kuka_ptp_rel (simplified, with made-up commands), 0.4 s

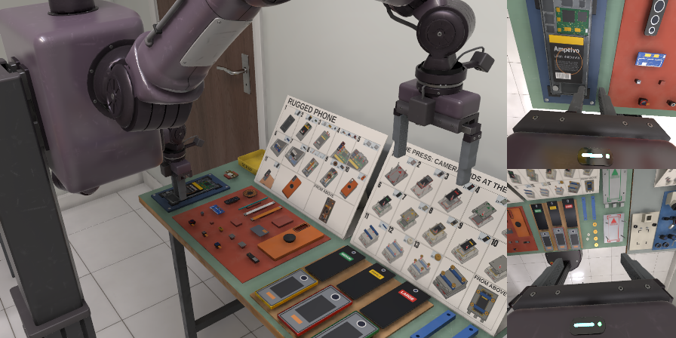R joints -11 133 3 102 -68 38 115, 425 -447 453, 0 0 -100, 0 -100 0, 110. L joints -8 -4 31 95 -15 -86 -16, 361 381 44, 0 0 -100, -1 -100 0, 26. Torso joints 855. Base. Camera -194 -896 838, 48 74 -47, 82 -57 -6

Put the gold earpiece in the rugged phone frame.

L: PTP_REL {A1 -5.44, A2 1.48, A3 -17.92, A4 4.20, A5 6.06, A6 0.90, A7 11.05}
